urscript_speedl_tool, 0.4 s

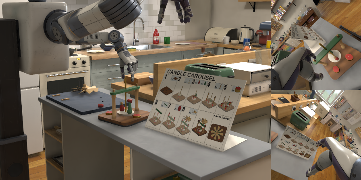R 137 58 1395, 0 100 0, 80 0 60, 96, tips 15 -12 123, 21 106 124, 4 106 125, -13 107 122, -28 104 102. L -39 369 1853, 4 100 7, -62 -3 78, 40, tips 15 -9 125, 15 -84 126, 6 -44 74, -10 -40 66, -21 -39 59. Base. Camera 563, 0 23 97, 100 0 0

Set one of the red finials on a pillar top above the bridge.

speedl(in_tool([0.000, 0.000, 0.000, 0.00, 0.00, 0.00]), a=5) # right
rq_move(0) # right
set_thumb([0.000, 0.000, 0.000]) # right
set_index([0.000, 0.000, 0.000]) # right
set_middle([0.000, 0.000, 0.000]) # right
set_ring([0.000, 0.000, 0.000]) # right
set_little([0.000, 0.000, 0.000]) # right
speedl(in_tool([-0.044, 0.089, 0.068, 0.01, -0.42, 0.57]), a=5) # left
rq_move(194) # left
set_thumb([0.000, -0.011, 0.000]) # left
set_index([0.000, 0.022, 0.000]) # left
set_middle([0.000, 0.000, 0.000]) # left
set_ring([0.000, 0.000, 0.000]) # left
set_little([0.000, 0.000, 0.000]) # left
set_base([0.000, 0.000, 0.000])
